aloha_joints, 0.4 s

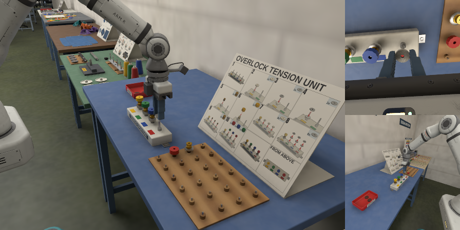R joints 32 34 96 0 50 -21, 536 -294 97, -1 1 -100, -18 -98 -1, 26. Torso joints 530. Camera 79 -982 497, 54 72 -44, 80 -60 -1
[0.555, 0.593, 1.682, 0.004, 0.877, -0.374, 0.23, 0.530]

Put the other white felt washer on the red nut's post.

[0.557, 0.598, 1.680, 0.004, 0.874, -0.378, 0.00, 0.530]
